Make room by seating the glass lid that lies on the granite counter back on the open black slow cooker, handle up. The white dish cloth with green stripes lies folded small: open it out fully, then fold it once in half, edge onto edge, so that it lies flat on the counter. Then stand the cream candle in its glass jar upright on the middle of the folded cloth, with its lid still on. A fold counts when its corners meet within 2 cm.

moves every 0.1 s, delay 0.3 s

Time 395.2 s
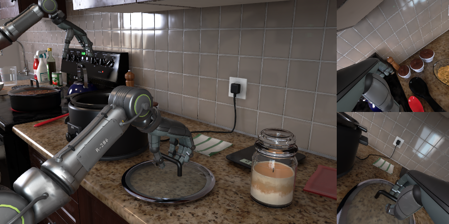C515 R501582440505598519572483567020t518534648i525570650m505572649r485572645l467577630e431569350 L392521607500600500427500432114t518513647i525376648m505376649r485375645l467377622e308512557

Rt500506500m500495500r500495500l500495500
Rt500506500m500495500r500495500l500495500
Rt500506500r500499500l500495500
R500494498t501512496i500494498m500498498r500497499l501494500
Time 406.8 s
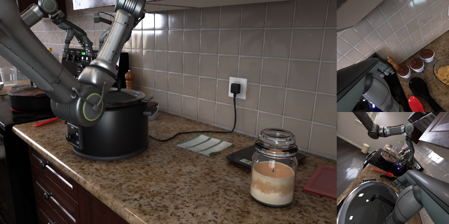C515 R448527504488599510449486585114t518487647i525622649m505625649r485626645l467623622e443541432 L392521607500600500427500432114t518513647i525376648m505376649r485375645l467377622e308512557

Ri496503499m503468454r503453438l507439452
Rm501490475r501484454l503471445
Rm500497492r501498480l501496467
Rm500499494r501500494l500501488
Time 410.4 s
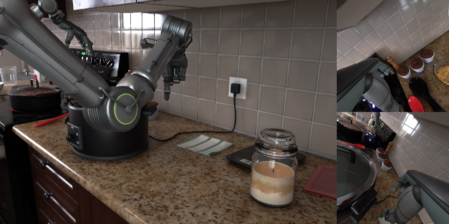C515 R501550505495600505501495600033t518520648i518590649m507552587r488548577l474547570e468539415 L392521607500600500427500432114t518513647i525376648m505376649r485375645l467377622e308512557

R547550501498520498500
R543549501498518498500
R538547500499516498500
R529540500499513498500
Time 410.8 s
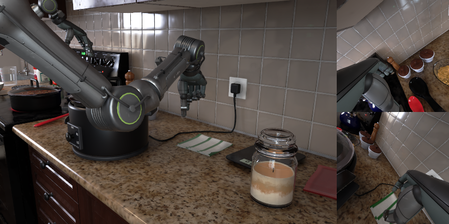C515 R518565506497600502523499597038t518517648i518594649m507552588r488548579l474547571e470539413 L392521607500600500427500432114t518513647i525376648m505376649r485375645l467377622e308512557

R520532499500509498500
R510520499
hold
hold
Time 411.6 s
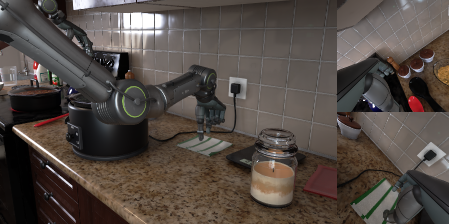C515 R534586506499600500544500590038t518517648i518594649m507552588r488548579l474547571e472536415 L392521607500600500427500432114t518513647i525376648m505376649r485375645l467377622e308511557

R500517500
R500522500
R500520499
R500513499
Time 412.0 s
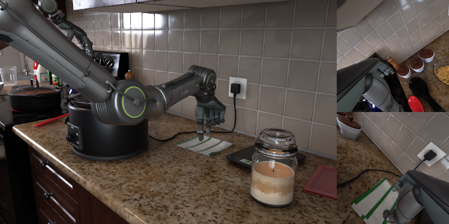C515 R534586506500600500545500589038t518517648i518594649m507552588r488548579l474547571e472536415 L392521607500600500427500432114t518513647i525376648m505376649r485375645l467377622e308511557

R499506497
R497501490501496500500
R495500479500492500500
R492500464500486500500i500500501
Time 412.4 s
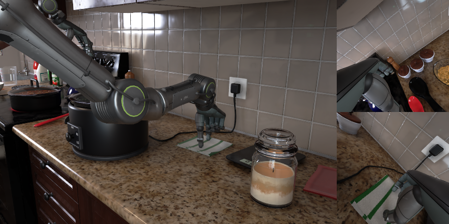C515 R534593507499600500545501589038t518517648i518594649m507552588r488548579l474547571e472536416 L392521607500600500427500432114t518513647i525376648m505376649r485375645l467377622e308511557

R490500452500482500500t499499500
R488501444500478500500
R487501440500476501500
R486501439500475501500
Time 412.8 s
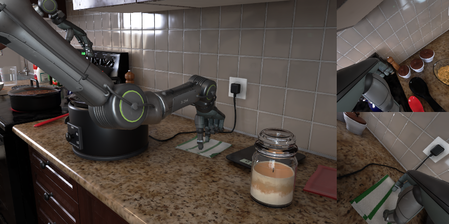C515 R533593502500600500539500592038t518517648i518595649m507552588r488548579l474547571e472539412 L392521607500600500427500432114t518513647i525376648m505376649r485375645l467377622e308511557

R486500438500475501500
R486501438500475501500i499499499
R486501438499475501500
R486501438499475501500
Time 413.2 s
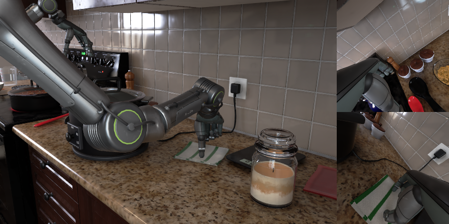C515 R529593485500600500515500599038t518517648i518595650m507552588r488548579l474547571e472546396 L392521607500600500427500432114t518513647i525376648m505376649r485375645l467377622e308511557

R487500438500475501500t500498500
R487500438500475501500i501500500
R487500438500475501500
R487500439500474501500t501499500
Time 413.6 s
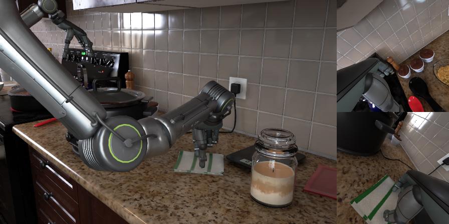C515 R525593466501600500488500599038t517517648i517594649m507552588r488548579l474547571e474549380 L392521607500600500427500432114t518513647i525376648m505376649r485375645l467377622e308511557

R487500439500474501500
R486500440499474501500i500501501
R487500440499475501500
R487500440499475501500
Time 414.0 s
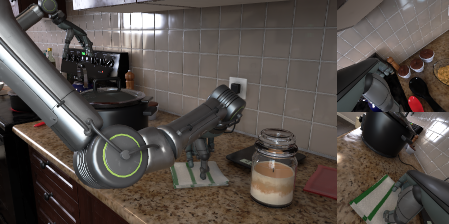C515 R521593447501600500461500592039t517516648i518594649m507552588r488548579l474547571e475549366 L392521607500600500427500432114t518513647i525376648m505376649r485375645l467377622e308512557

R487501440499475501500
R487500442499475501500i500499500
R488500445499476501500
R490500454499480501500
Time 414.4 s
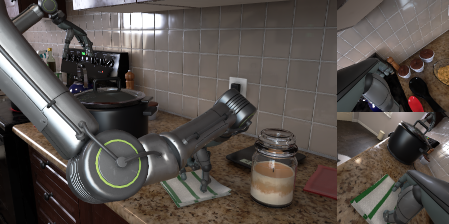C515 R517593428501600500437500578040t518516648i518596650m507552588r488548579l474547571e476548353 L392521607500600500427500432114t518513647i525376648m505376649r485375645l467377622e308512557

R492501465499485501500t500500501
R496500478499491500500
Ri501499499
R499501494500498500500
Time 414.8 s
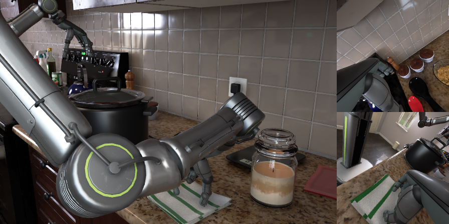C515 R513593411500600500419500559040t518516648i518595650m507552588r488548579l474547571e476546343 L392521607500600500427500432114t518513647i525376648m505376649r485375645l467377622e308512557

R499501497
hold
Rt501500499
R499496497500501501500t501503499i500497500
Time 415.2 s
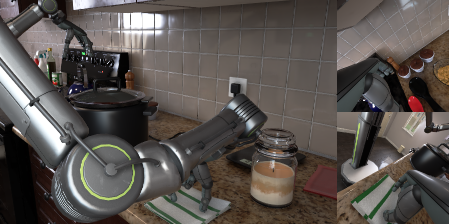C515 R512593406500600500415500553039t518517649i518594649m507552588r488548579l474547571e476545341 L392521607500600500427500432114t518513647i525376648m505376649r485375645l467377622e308512557

R499487495500503501500t501506500i500493501
R498481491500508500500t500505500i499491500
R498479486499514499500t500504500i500496500
R496483481499519499500t500504500i500496500
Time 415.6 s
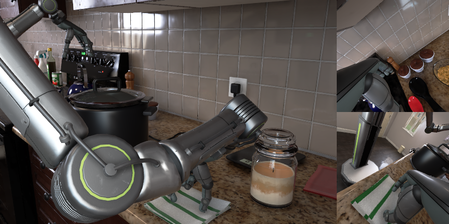C515 R512593406500600500415500552038t518517648i518594649m507552588r488548579l474547571e476545340 L392521607500600500427500432114t518513647i525376648m505376649r485375645l467377622e308512557

R496487477499522499500i500498500
R495490477500523500500t500499500i500501500
R495492477500524500500t501511498i501489498m500500498r500500498l501500498
R495493477500524500500t500501500i500499500m500501500r501500500l501500500
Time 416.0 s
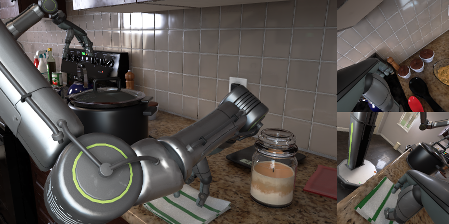C515 R512588402501600499422501563028t518523648i518587649m507551588r488548579l474547571e476542332 L392521607500600500427500432114t518513647i525376648m505376649r485375645l467377622e308512557

R495494477500523499500t500506499i500496499l500500499
R496497480500521499500t499497501i499504501m500500501r500500501l500500501
R497503483500517499500
R498506489500512500500
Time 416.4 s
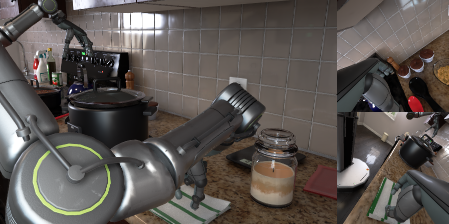C515 R511585395501600498441502581018t519530647i519580648m507552587r488548578l475547570e473537316 L392521607500600500427500432114t518513647i525376648m505376649r485375645l467377622e308512557

R499505493t500499500
hold
hold
hold
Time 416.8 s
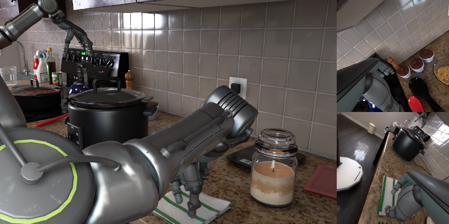C515 R510585389501600497459503591023t518527648i518584649m507552588r488548579l475547571e469533306 L392521607500600500427500432114t518513647i525376648m505376649r485375645l467377622e308512557

hold
hold
hold
R499499500
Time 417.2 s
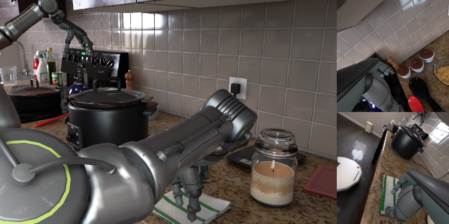C515 R510586388501600497462503592023t518527648i518584649m507552588r488548579l474547571e468533305 L393521607500600500427500432114t518513647i525376648m505376649r485375645l467377622e308512557

R498499501
hold
hold
hold
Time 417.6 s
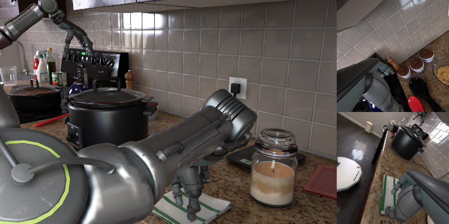C515 R510586388501600497462503592023t518527648i518584649m507552588r488548579l475547571e468533305 L392521607500600500427500432114t518513647i525376648m505376649r485375645l467377622e308512557

hold
R501509499
R503518499
R503522499
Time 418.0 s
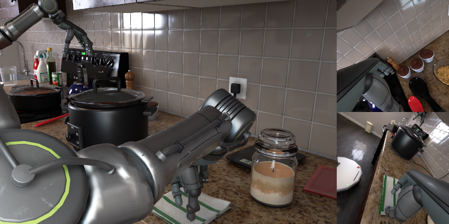C515 R510586389501600497462503592023t518527648i518584649m507552588r488548579l474547571e468533305 L392521607500600500427500432114t518513647i525376648m505376649r485375645l467377622e308512557

R502519499
R501512499500499499500
hold
hold
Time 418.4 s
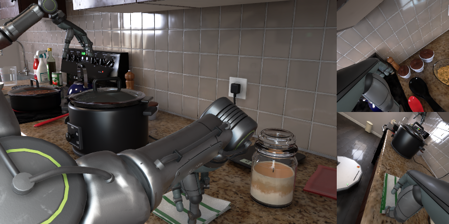C515 R510590389501600497461503592023t518527648i518584649m507552588r488548579l474547571e467536307 L392521607500600500427500432114t518513647i525376648m505376649r485375645l467377622e308512557

hold
Ri499501500
hold
R499500500t500504500i500496500
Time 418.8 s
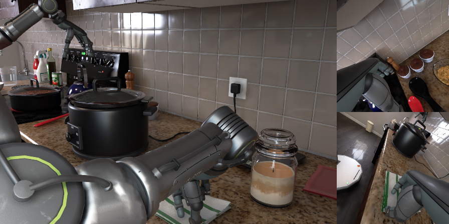C515 R511593389501600497461503592023t518527648i518584649m507552588r488548579l474547571e466537308 L392521607500600500427500432114t518513647i525376648m505376649r485375645l467377622e308512557

R498500502t500505500i500495500
R498500503t500505500i500495500
R497500503t500504500i500494500
R497500503t500504500i500495500
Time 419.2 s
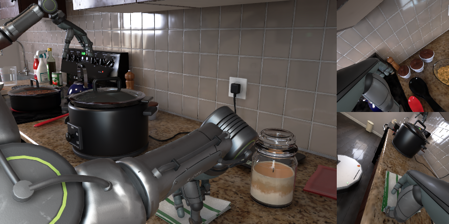C515 R511593389501600498461503592023t518528648i518584649m507552588r488548579l474547571e466537308 L392521607500600500427500432114t518513647i525376648m505376649r485375645l467377622e308512557

R497500503t500504500i500494500
R498501503t500504500i500494500
R498501503t500504500i501494500
R498500503499500500500t500504500i501494500
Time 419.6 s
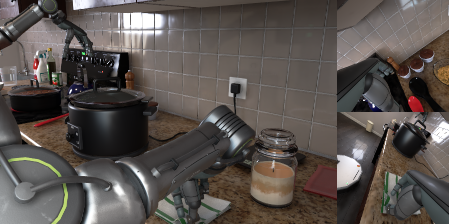C515 R510593390502600497461503592014t518533648i518578650m507552588r488548579l474547571e466538309 L392521607500600500427500432114t518513647i525376648m505376649r485375645l467377622e308512557

R498500503t500504500i501494500
R498500503499500499500t500504500i501494500
R497500503499500499500t500505500i501494500
R497500503t500505500i501493500
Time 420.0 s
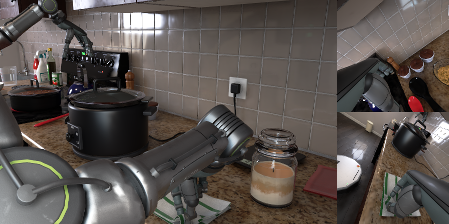C515 R510593391501600497461503592006t518538648i519571650m507552588r488548579l474547571e466539310 L392521607500600500427500432114t518513647i525376648m505376649r485375645l467377622e308512557

R498501503t500505500i501493499
R498501502499500500500t500505500i501494499
Rt500507499i501494498
Rt500505498i500497499
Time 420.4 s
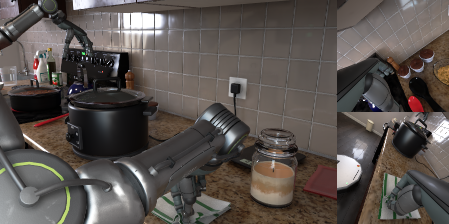C515 R509593392502600496461504592000t518543648i520564650m507552588r488548579l475547571e465540311 L392521607500600500427500432114t518513647i525376648m505376649r485375645l467377622e308512557

R499500500t501509497i501492498m500500499r500501498l500500498
Rt501513496i502488496m500500496r500500496l501500497
Rt501515496i502487496
Rm500500496r500500496l501501497
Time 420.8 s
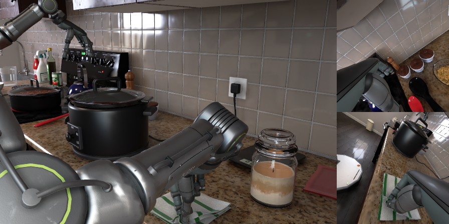C515 R509593393502600495461505592000t518544649i520562650m507552588r488548579l474547571e465541312 L392521607500600500427500432114t518513647i525376648m505376649r485375645l467377622e308512557

Rt501516495i502487495m500500496r500500497l501501497
Rm500500496r500500497l501501497
R499499500m500500496r500501497l500500497
R497492501500500499500i502486495m500500496r500501497l500500497
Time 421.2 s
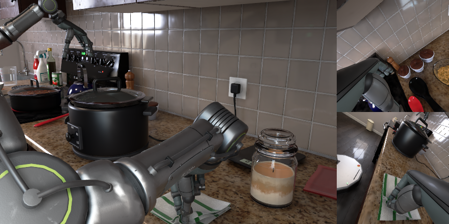C515 R509593393502600495461505592000t518544649i520562650m507552584r488548575l475547568e465541312 L392521607500600500427500432114t518513647i525376648m505376649r485375645l467377622e308512557

R495483504500499498500r500501497
R491471508500499497500m500501497r500501497l500501498
R487464511500499496500l500501498
R486465512499500496500m500501498r499501498
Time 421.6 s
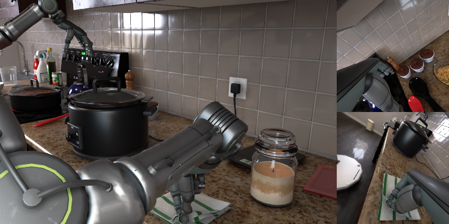C515 R509593393502600495461505592000t518544649i520562650m507552578r488548571l475548564e465541312 L392521607500600500427500432114t518513647i525376648m505376649r485375645l467377622e308512557

R487472510m500501499r499502499l500501499
R491482507r499502499
hold
Rr500501499
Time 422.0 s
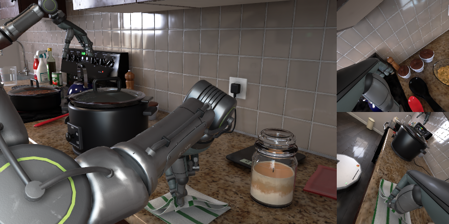C515 R506583396506600495460507591000t518544649i520562650m507553575r488549568l474549561e467538310 L392521607500600500427500432114t518513647i525376648m505376649r485375645l467377622e308512557

hold
hold
R494492504500500499500
R488484509499501499500
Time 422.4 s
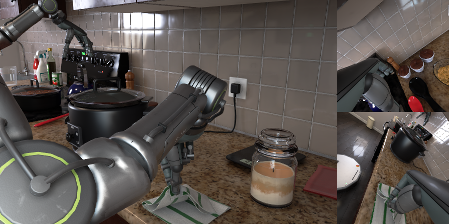C515 R504579398507600494461508592000t518544649i520562650m507554575r488551567l474550561e468537311 L392521607500600500427500432114t518513647i525376648m505376649r485375645l467377622e308512557

R480476518498502498500
R472472525498504497500
R465473532498505497500
R461478536498505497500
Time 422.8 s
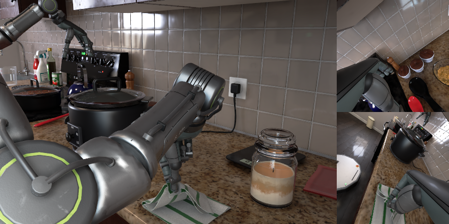C515 R502577399508600494461509592000t518544649i520562650m507554575r488551567l474550561e468538311 L392521607500600500427500432114t518513647i525376648m505376649r485375645l467377622e308512557

R458488539498505497500
R458499540498505497500
R460510538498504496500
R463519535498503496500
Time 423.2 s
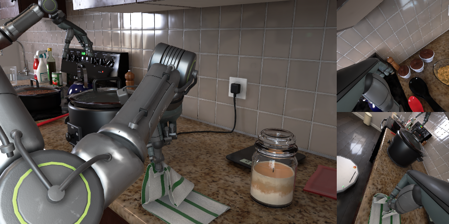C515 R493569408511599491465512593000t518544649i520562650m507554575r488551567l474550561e467544321 L392521607500600500427500432114t518513647i525376648m505376649r485375645l467377622e308512557

R466528531497501495500
R470534527496500495500
R475536521495499495500
R481533516494498495500
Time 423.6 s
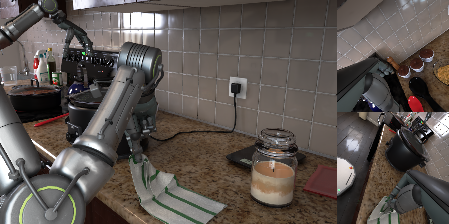C515 R480571421514598488470515594000t518544649i520562650m507554575r488551567l474550561e453560343 L392521607500600500427500432114t518513647i525376648m505376649r485375645l467377622e308512557

R486529510494498496500
R491523507495498496500
R495515504496499497500
R497508501
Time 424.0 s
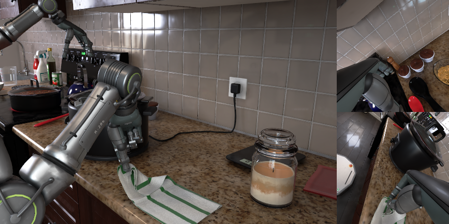C515 R472582429520597484471522593000t518544649i520562650m507554575r488551567l474550561e429570361 L392521607500600500427500432114t518513647i525376648m505376649r485375645l467377622e308512557

hold
hold
hold
hold
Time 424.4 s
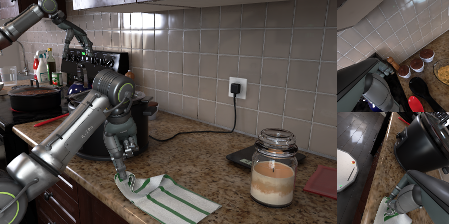C515 R470588431523595479471527592000t518544649i520562650m507554575r488551567l474550561e419571368 L392521607500600500427500432114t518513647i525376648m505376649r485375645l467377622e308512557

hold
hold
R501500498
hold
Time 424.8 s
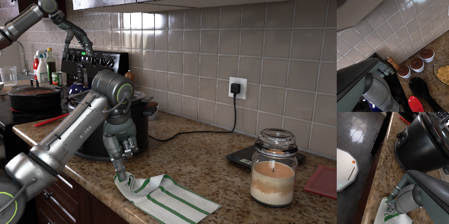C515 R469588431523595479471528591000t518544649i520562650m507554575r488551567l474550561e419571369 L392521607500600500427500432114t518513647i525376648m505376649r485375645l467377622e308512557

hold
hold
hold
Rt501513496i502488496
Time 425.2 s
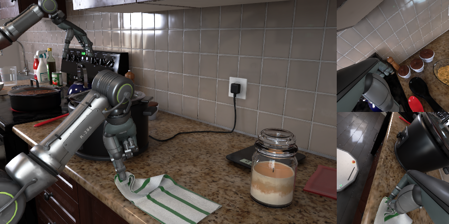C515 R470588431523595479471528591000t518544649i520562650m507554575r488551567l474550561e419571368 L392521607500600500427500432114t518513647i525376648m505376649r485375645l467377622e308512557

Rt500502498i500500499m500499504r500499502l501498502
Rt500488499i498517501m500497509r500497508l500499505
Rt500482499i498524501m500499508r500498507l501498509
Rt500482500i498525500m500500508r500499505l501498507
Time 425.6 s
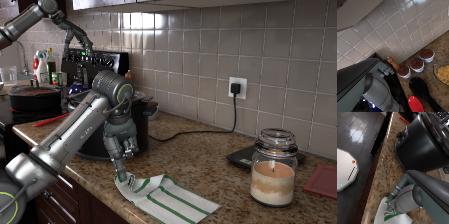C515 R470589431523595479471528591000t518544649i520562650m507554575r488551567l474550561e419571368 L392521607500600500427500432114t518513647i525376648m505376649r485375645l467377622e308512557

Rt500490500i499513498m500501506r500500502
Rm500500503r500500502l500500502
Ri500500499m500500502r500500502
Rr500500502
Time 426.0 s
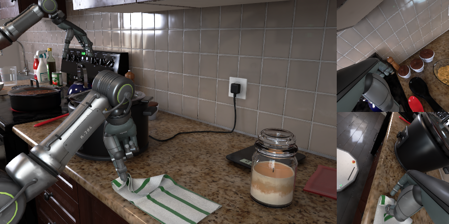C515 R470589431523595479471528591022t518528648i518582650m507552584r488549574l475547569e419571368 L392521607500600500427500432114t518513647i525376648m505376649r485375645l467377622e308512557

Rr500500502
hold
Rr500499502
Rr500499501
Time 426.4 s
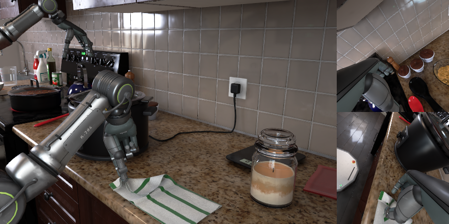C515 R470589431523595479471528591027t518524648i518587649m507552588r488549577l474547571e419571368 L392521607500600500427500432114t518513647i525376648m505376649r485375645l467377622e308512557

hold
R501495498501500500500
R504486497502500501500
R509479494504500502500
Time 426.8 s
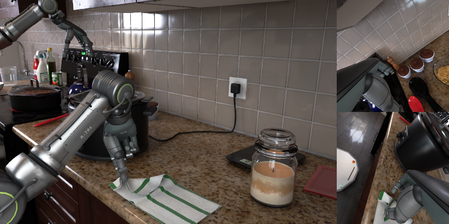C515 R470588431523595479471528591027t518524648i518587649m507552589r488548579l474547571e419571368 L392521607500600500427500432114t518513647i525376648m505376649r485375645l467377622e308512557

R518479490508499505500
R525482485510499507500
R530488481511499510500
R533494478511499514500
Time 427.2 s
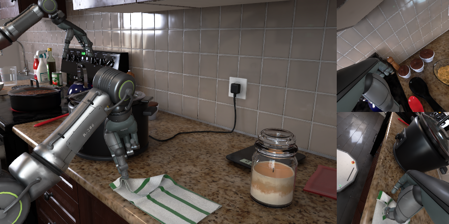C515 R471585430523595481470526592027t518524648i518587649m507552589r488548579l474547571e423571366 L392521607500600500427500432114t518513647i525376648m505376649r485375645l467377622e308512557

R532501479509499515500
R527507483507498514500
R519509488505499510500
R511507493503499505500
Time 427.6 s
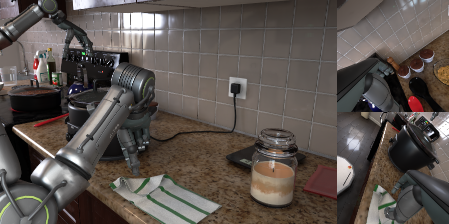C515 R479581426514599491467513594027t518524648i518587649m507552589r488548579l474547571e443565348 L392521607500600500427500432114t518513647i525376648m505376649r485375645l467377622e308512557

hold
hold
hold
hold
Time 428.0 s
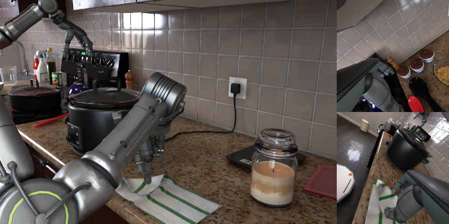C515 R486584422501600497465503593027t518524648i518587649m507552589r488548579l474547571e454558336 L392521607500600500427500432114t518513647i525376648m505376649r485375645l467377622e308512557

R500506498500501500500
R500513497500502500500
R501520497
R501523497501503500500
